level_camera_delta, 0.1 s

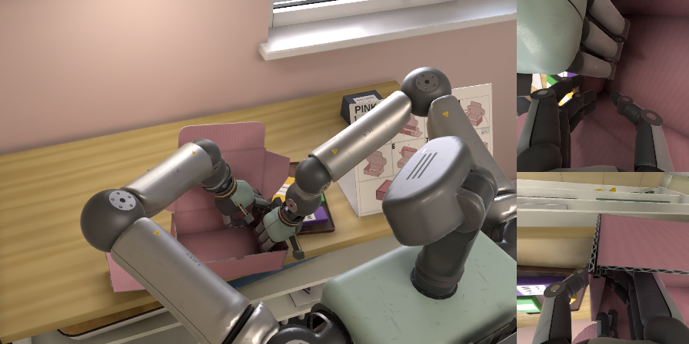R 64 1031 898, -25 93 28, -87 -10 -48, 6, tips 0 -19 145, 23 8 146, 0 4 146, -23 2 145. L 17 984 929, 42 88 22, -80 47 -37, 20, tips 0 20 145, 23 -35 148, 0 -18 146, -23 -17 146. Base. Camera 1920, 2 67 75, 100 -3 0

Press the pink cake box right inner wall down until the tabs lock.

R497498501500500500494t500510497i500497499m500496498r500498499 L500517499499499504501t500500500i500518499m500500501r500499500 B500500500
